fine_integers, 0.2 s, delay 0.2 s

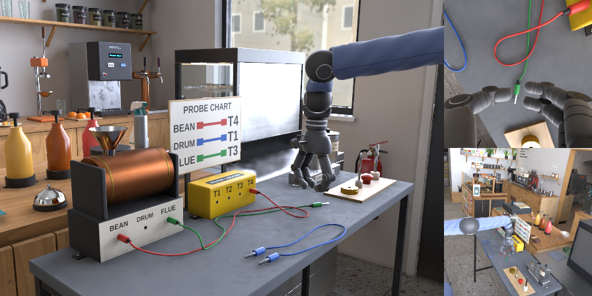R 799 -384 58, 0 1 -100, 97 -25 0, 20, tips 0 -22 159, 15 21 160, -15 21 160. Base. Camera 87 552 397, 76 -63 -19, -64 -77 1
79873,-38359,5793,-24784,-19218,-74,2027,0,-2213,15891,1517,2052,16025,-1517,2077,16033,0,0,0

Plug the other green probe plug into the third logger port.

79841,-38614,5435,-24841,-19224,-56,1998,0,-2205,15892,1517,2031,16022,-1517,2053,16024,6,-4,-6
